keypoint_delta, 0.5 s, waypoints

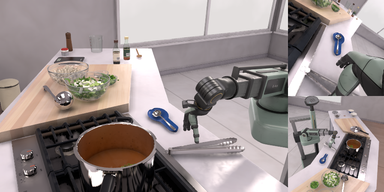R 190 555 872, 3 99 -14, -18 14 97, 96, tips 15 -10 123, 21 104 125, 4 106 125, -12 106 122. Camera 637, 1 41 91, 100 -1 0

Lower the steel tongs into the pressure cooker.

R502545499495504517503498482t500514501i500489501m500490500r500490500
